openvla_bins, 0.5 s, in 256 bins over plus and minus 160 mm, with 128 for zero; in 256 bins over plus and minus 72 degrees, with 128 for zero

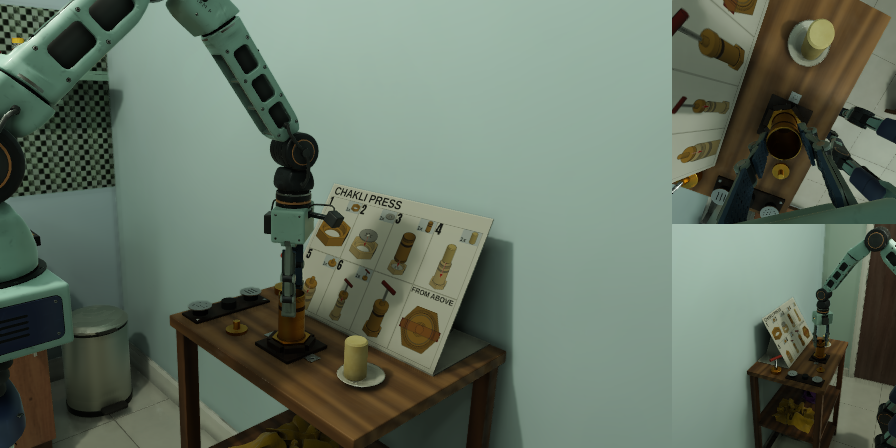R -82 141 1037, -3 96 26, -14 25 -96, 49. Base. Camera 501, 4 -97 -25

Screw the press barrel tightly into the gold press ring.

127 128 128 125 198 147 74 128 128 128
